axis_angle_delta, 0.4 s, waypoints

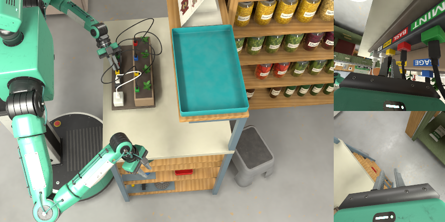R 484 -477 203, 38 -27 -89, -58 -82 1, 28. L 393 163 83, 28 -73 -63, 93 36 -1, 11. Base. Camera 512 -987 1649, 6 47 -88, 99 -15 -1

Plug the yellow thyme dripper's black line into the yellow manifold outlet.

right position: 0.0 0.0 0.0
left position: 0.0 -0.1 -0.9; rotation: 0.93 0.36 -0.02 1.6; gripper: 0.5
base: 0.0 0.0 0.0
